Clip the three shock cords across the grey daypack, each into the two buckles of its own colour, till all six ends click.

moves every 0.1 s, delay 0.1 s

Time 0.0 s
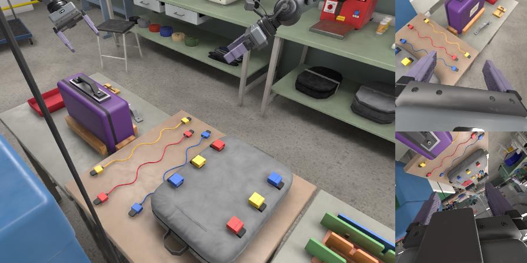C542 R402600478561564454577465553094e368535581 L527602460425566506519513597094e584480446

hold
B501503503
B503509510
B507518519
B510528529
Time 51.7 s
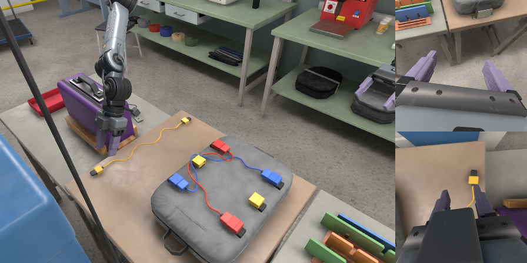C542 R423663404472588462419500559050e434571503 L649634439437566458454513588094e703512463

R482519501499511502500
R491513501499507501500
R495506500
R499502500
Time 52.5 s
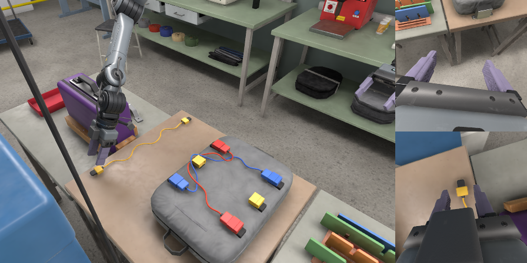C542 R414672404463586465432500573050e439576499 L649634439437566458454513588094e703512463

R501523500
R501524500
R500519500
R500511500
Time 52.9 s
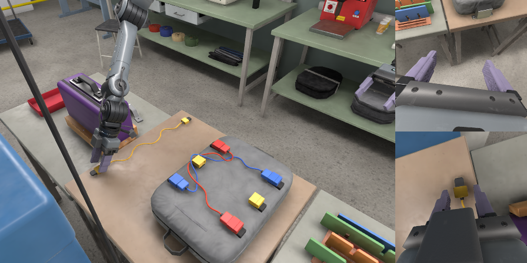C542 R414681404463586465431500573050e442580495 L649634439437566458454513588094e703512463

R500505500
hold
hold
R500500500500500500460
R500500500500500500460
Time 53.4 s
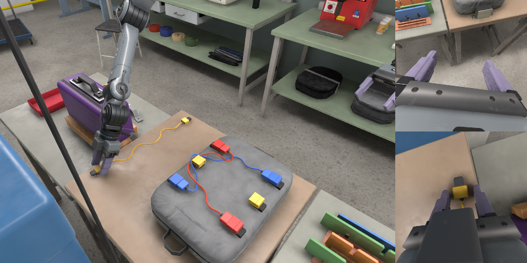C542 R414685404463586465431500573050e444581494 L649634439437566458454513588094e703512463

R500500500500500500460
hold
R500500500500500500460
hold
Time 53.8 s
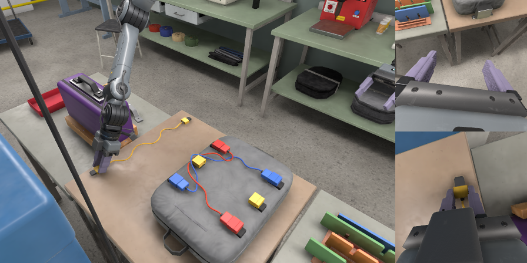C542 R414685404463586465431500573029e444581494 L649634439437566458454513588094e703512463

hold
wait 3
R506493498500499500500
R514485495500497500500
R523477492500491500500e489489508
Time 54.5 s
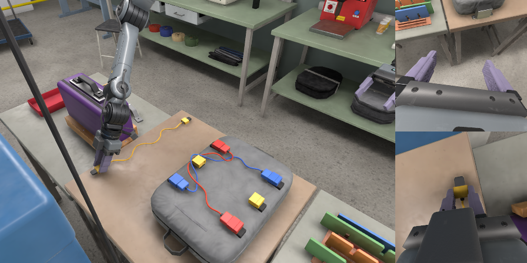C542 R416682403464586465431500572029e443581494 L649634439437566458454513588094e703512463

R531471489500485500500
R535469487500482500500
R537470487500481500500
R539471487500481499500
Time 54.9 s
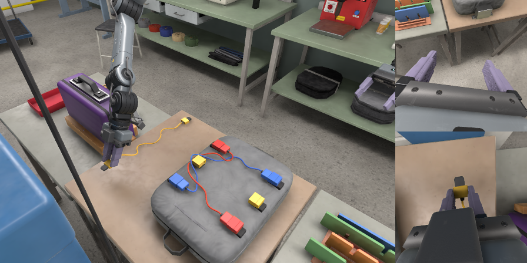C542 R429670399472586458416500555029e438576498 L649634439437566458454513588094e703512464

R540471487500482499500
R541473486500482500500e491492494
R542476487500482500500e493494491
R542479486500482500500
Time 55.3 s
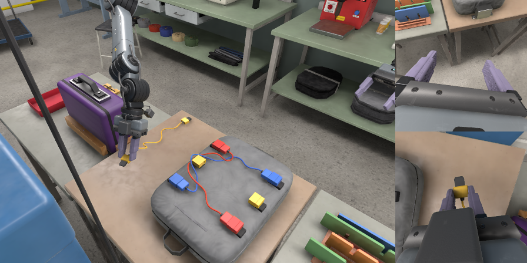C542 R447658393485586452404500529029e434571498 L649634439437566458454513588094e703512464

R545481486500482500500
R546484486500481500500
R547488486501481499500
R547492486500482499500
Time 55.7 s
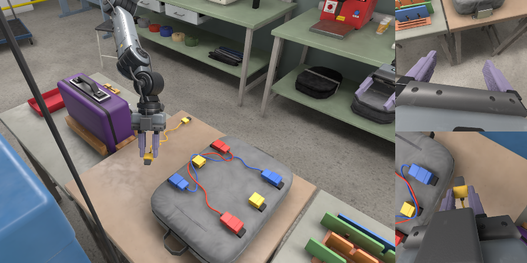C542 R467650388499586449400499501029e434572493 L649634439437566458454513588094e703512464

R548495486500482500500
R549499487500482500500
R549502486500482500500
R548504486500482500500
